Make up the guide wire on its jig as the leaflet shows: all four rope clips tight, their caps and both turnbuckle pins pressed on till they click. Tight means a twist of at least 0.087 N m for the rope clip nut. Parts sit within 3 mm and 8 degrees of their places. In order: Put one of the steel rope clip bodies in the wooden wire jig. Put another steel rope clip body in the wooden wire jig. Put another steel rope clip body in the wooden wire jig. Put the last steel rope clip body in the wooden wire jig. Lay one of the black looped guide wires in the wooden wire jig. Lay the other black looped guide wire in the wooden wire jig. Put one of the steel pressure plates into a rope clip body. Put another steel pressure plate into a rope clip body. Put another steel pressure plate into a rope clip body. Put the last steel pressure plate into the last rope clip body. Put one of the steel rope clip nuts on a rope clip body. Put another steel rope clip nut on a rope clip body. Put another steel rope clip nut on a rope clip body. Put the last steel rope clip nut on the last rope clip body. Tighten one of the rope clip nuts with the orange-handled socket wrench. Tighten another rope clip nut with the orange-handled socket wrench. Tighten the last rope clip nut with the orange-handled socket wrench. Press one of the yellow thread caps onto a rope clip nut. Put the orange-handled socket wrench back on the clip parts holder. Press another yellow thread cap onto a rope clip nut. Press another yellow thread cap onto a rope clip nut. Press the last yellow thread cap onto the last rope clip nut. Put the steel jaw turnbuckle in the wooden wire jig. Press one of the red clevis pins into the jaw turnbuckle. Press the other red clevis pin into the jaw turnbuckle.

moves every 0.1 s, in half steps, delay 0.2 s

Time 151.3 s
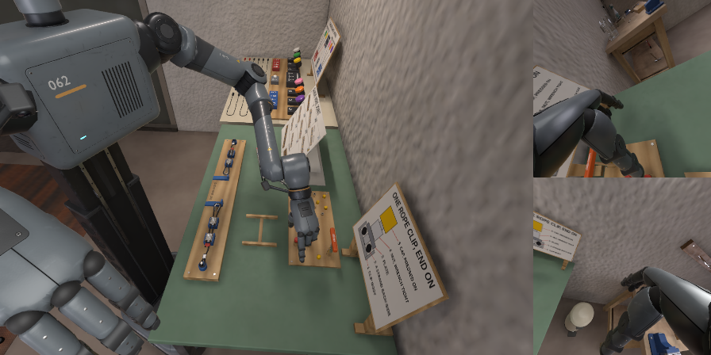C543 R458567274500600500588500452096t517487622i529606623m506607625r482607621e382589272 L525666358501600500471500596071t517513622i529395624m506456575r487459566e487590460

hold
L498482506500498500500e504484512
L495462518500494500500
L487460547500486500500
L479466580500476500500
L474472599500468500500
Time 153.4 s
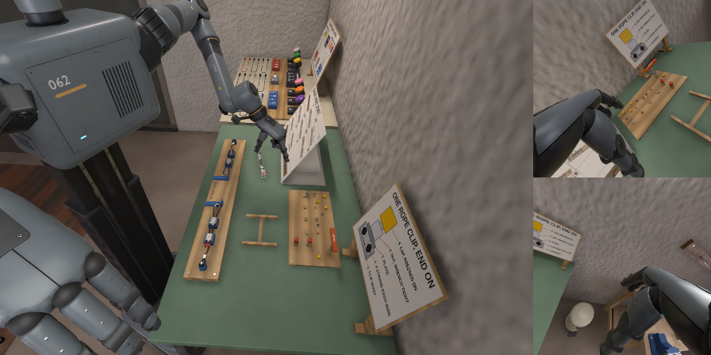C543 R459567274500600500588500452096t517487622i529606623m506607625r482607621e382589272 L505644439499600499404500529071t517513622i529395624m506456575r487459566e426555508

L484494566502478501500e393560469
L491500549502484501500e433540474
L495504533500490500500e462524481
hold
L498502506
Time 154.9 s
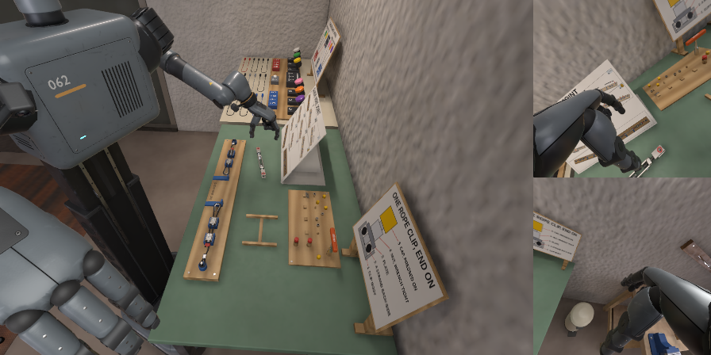C543 R458566274500600500588500452096t517487622i529606623m506607625r482607621e382589272 L500650465500600499400500499049t517500624i527414621m506456575r487459566e393580494

L491600542503476499500t500489487i499510496
L489594538503478499500t500490493i499510499
L490586537500480500500t500490498i499505500
L493574532500482500500t500489499i499505500
L495562525501486498500t501499499i500502499
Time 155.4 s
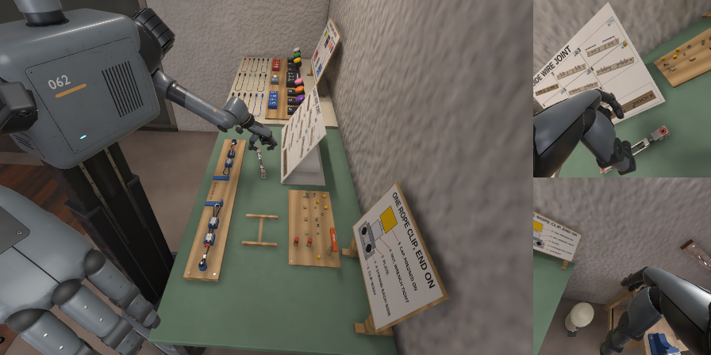C543 R459567274500600500588500452096t517487622i529606623m506607625r482607621e382589272 L498676477500600500402500478021t517482608i526432609m506456575r487459566e391597481

L496546517501492498500t501495498i499508496m500500498r500500498
L498532511500494500500t500501500i500501500m500500501r500501500
L498516506t500498501m500500501
Lt499498501r500500501
Lt500494498i499506498m500500499r500500499
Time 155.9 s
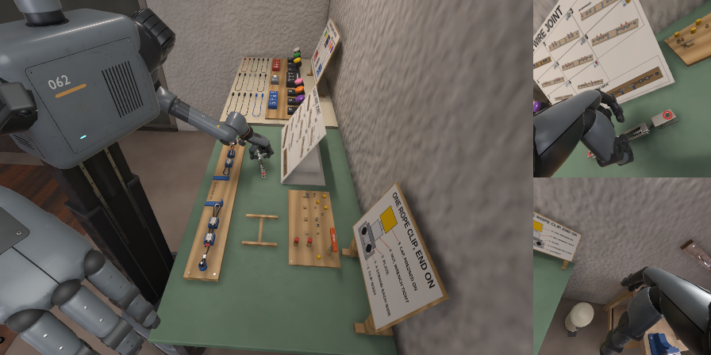C543 R459567274500600500588500452096t517487622i529606623m506607625r482607621e382589272 L497690482500600499405500469011t518474607i525437607m506456574r487460566e393604474

Lt500499500i500500501m500500499r500500501
Lt500500501m500501500r500500501
Lt500501501i500497501m500500501r500500501
hold
hold
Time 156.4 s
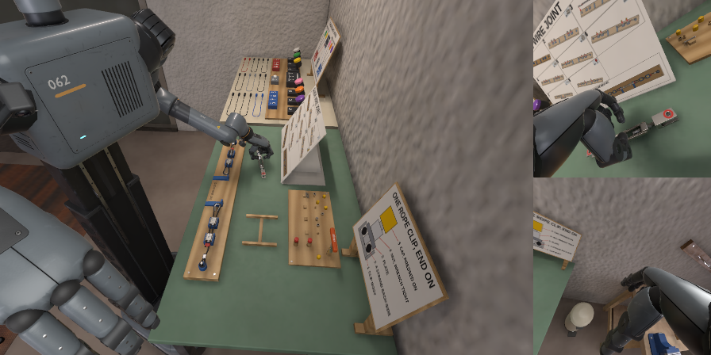C543 R458567274500600500588500452096t517487622i529606623m506607625r482607621e382589272 L497690482500600499405500468008t517471607i525437609m506456574r487460567e392604474

L503508499
L505518496500498500500
L507522493
L506520494
L502520497
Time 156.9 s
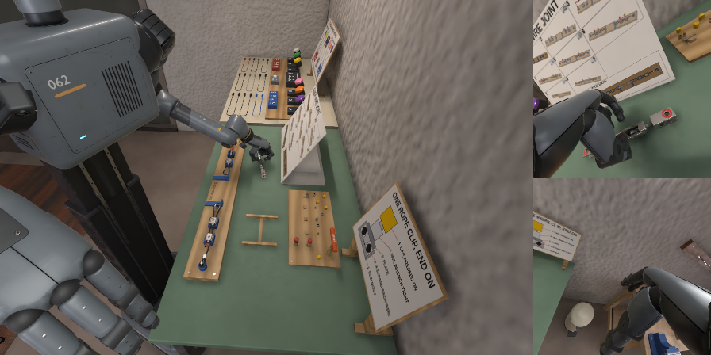C543 R458567274500600500588500452096t517487622i529606623m506607625r482607621e382589272 L498693481500600499405500468009t517472608i526436609m506456575r487460567e394606472

L501522498e507510493
L500522500e507508493
L499520502e507508493
L499522502e507510490
L502524501e505510489
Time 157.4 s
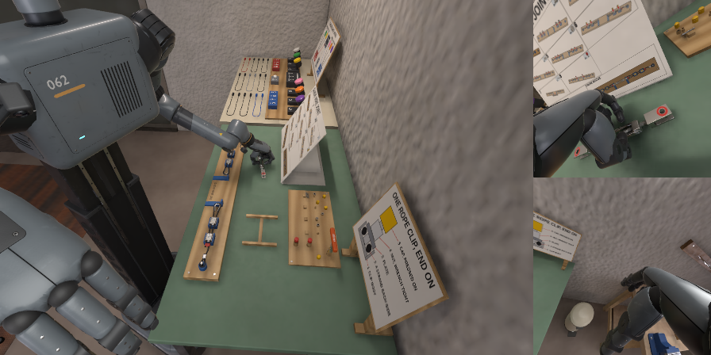C543 R458566273500600500588500452096t517487622i529606623m506607625r482607621e382589272 L498697481501600499405501468007t518470605i526436609m506456575r487460567e396608471

Lt499503504e504510491
L503522502
Lt500504505
Lt500505506
Lt500502506i500502500
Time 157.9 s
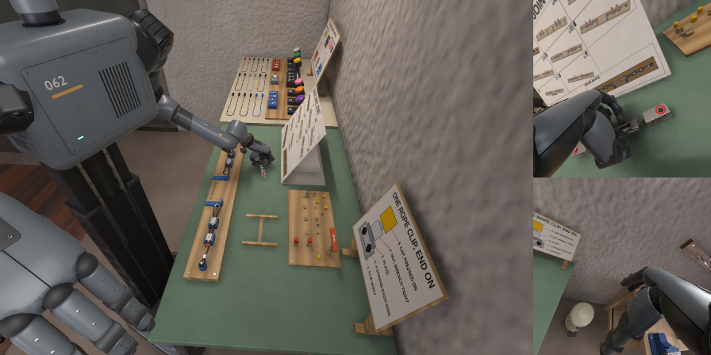C543 R458567273500600500588500452096t517487622i529606623m506607625r482607621e382589272 L498697480501600499405500468007t517470604i526436609m506456575r487460567e396608471

Lt500499504i500505500
hold
Li499505500
Lt500499504i499505500
Li500499500
Lt501503504i500501499
Lt501501503i500503498m500500498r500500498
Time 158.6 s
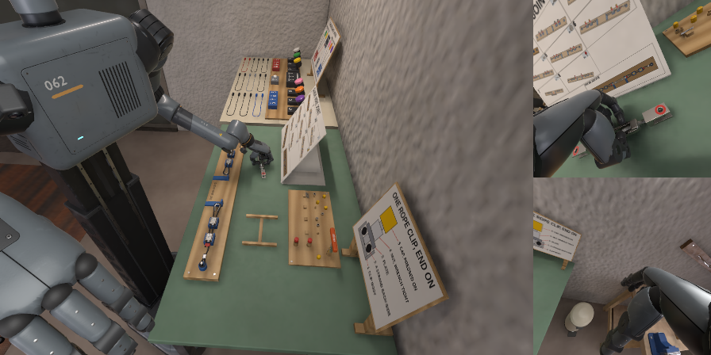C543 R457567273500600500588500452096t517487622i529606623m506607625r482607621e382589272 L498697480501600499405500468003t517468604i525441609m506456575r487460567e396608471

L502522504t501500503i500504498m500500497r500500497
hold
Lm500500497r500500497
Lm500500497r500500497
Li500504499m500500497r500500497
L503504502500500500500
Lm500500497r500499497
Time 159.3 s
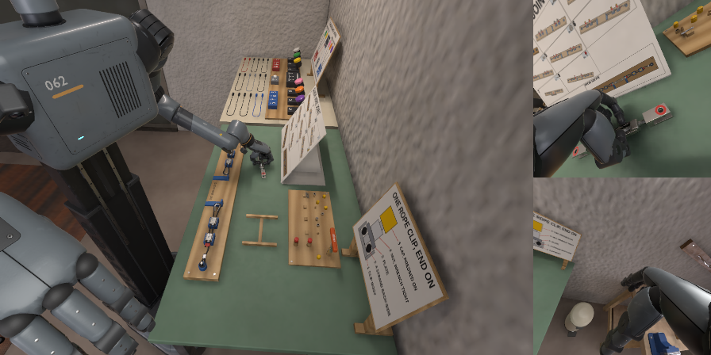C543 R458567273500600500588500452096t517487622i529606623m506607625r482607621e382589272 L498697480501600499405500468002t518467603i525442608m506456570r487460562e396608471

Lt500499502i500504498m500500497
Li500503499m500500497
Li500503499m500499498r500499499
L500500500500500500500
Lt500499501i500504498
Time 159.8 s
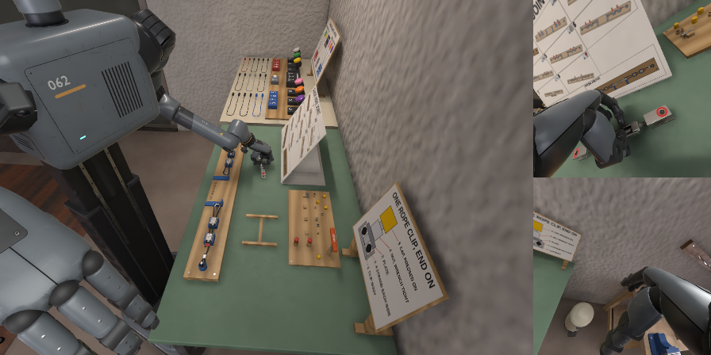C543 R458567273500600500588500452096t517487622i529606623m506607625r482607621e382589272 L499697480501600499405500468000t518467605i525444608m506456567r487459559e396608471

Lt500498501
Li500503499
hold
Lt500499500
Lt500501500i500499500m500501501r500500501
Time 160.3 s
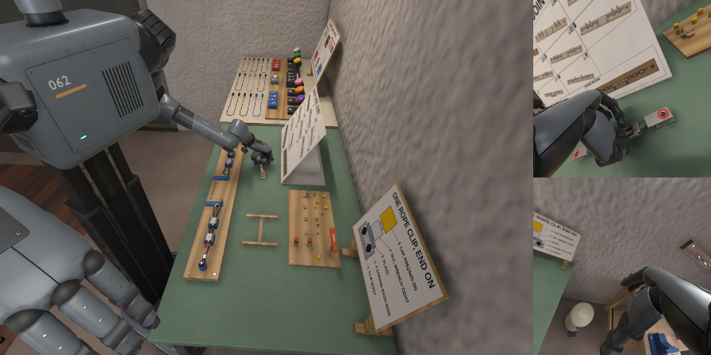C543 R458566274500600500588500452096t517487622i529606623m506607625r482607621e382589272 L499697480500600499405500468000t518465606i524447607m506455565r487458558e396608471

Lt500504501i501494501m500501505r500501505
Lt500507502i501489501m500500506
Lt499507502i501489501m500500506r500501506
Lt499507502m500500505r500501505
Lt499506502
